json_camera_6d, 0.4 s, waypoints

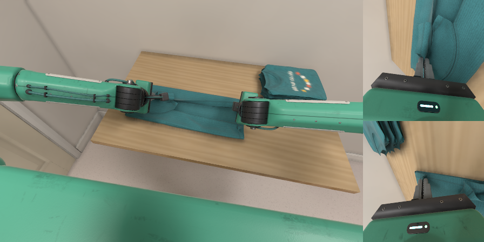R 241 -60 679, 16 -16 97, -16 97 19, 2. L -123 -102 690, 15 -17 97, -16 97 19, 4. Base. Camera 557, 0 -57 -82
{"right": {"position": [0.241, -0.060, 0.679], "rotation": [0.975, 0.182, -0.127, -0.157, 0.970, 0.188], "gripper": 0.002}, "left": {"position": [-0.123, -0.102, 0.690], "rotation": [0.975, 0.184, -0.122, -0.159, 0.969, 0.190], "gripper": 0.004}, "base": [0.000, 0.000, 0.000]}

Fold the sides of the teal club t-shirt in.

{"right": {"position": [0.241, -0.059, 0.680], "rotation": [0.975, 0.183, -0.126, -0.155, 0.967, 0.201], "gripper": 0.004}, "left": {"position": [-0.122, -0.100, 0.694], "rotation": [0.975, 0.185, -0.121, -0.158, 0.967, 0.200], "gripper": 0.004}, "base": [0.000, 0.000, 0.000]}
